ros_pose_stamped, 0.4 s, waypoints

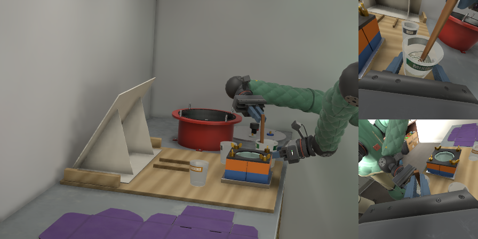R 611 -495 167, -18 91 -37, 98 19 1, 11. L 600 -450 51, 82 -47 -32, -50 -87 0, 68. Base. Camera 1300 1447 576, -20 -96 -21, -98 19 7
right_pose: {position: {x: 0.6108, y: -0.4947, z: 0.1674}, orientation: {x: -0.524, y: -0.639, z: -0.360, w: 0.433}}
right_gripper: {position: 0.0107}
left_pose: {position: {x: 0.5997, y: -0.4498, z: 0.0507}, orientation: {x: 0.785, y: -0.212, z: 0.562, w: 0.150}}
left_gripper: {position: 0.0679}
base: {forward: 0.0000, left: 0.0000, turn_left: 0.000}

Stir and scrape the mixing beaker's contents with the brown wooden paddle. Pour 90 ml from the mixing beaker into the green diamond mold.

right_pose: {position: {x: 0.5894, y: -0.4909, z: 0.1675}, orientation: {x: -0.524, y: -0.640, z: -0.358, w: 0.433}}
right_gripper: {position: 0.0002}
left_pose: {position: {x: 0.6001, y: -0.4488, z: 0.0512}, orientation: {x: 0.785, y: -0.212, z: 0.563, w: 0.150}}
left_gripper: {position: 0.0640}
base: {forward: 0.0001, left: 0.0000, turn_left: 0.001}
